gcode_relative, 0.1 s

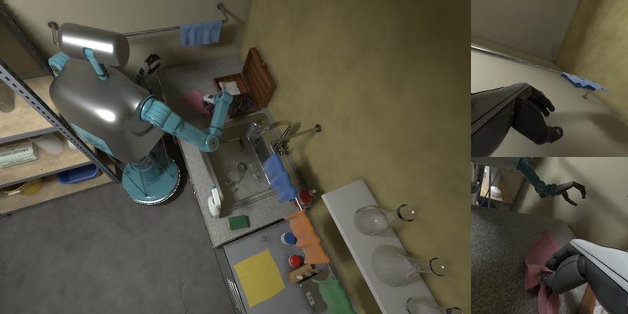R 412 -284 42, 0 2 -100, 26 97 2, 0, tips 15 43 122, 21 55 124, 4 55 123. L 467 100 160, 97 -24 -3, -3 0 -100, 33, tips 15 -23 124, 21 -71 125, 4 -71 125. Base. Camera -370 -675 1278, 42 6 -91, 45 -88 15

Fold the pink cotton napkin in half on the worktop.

T1 G91 G1 X0.0 Y0.8 Z1.6 A-0.3 B0.0 C0.0 S0.0
T2 G91 G1 X0.0 Y0.0 Z0.0 A0.0 B0.0 C0.0 S32.9
